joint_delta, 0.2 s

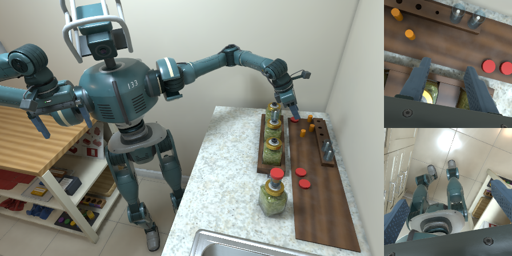R joints 144 41 -102 110 -44 99 -111, 321 -147 396, 0 0 -100, 0 -100 0, 110. L joints 84 107 -77 102 -110 81 56, 322 657 211, 23 40 -89, 87 -50 0, 46. Torso joints 486. Base. Camera 937 92 761, -77 16 -61, 29 95 -11

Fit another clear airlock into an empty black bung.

L476436472401489433476500 B500500500
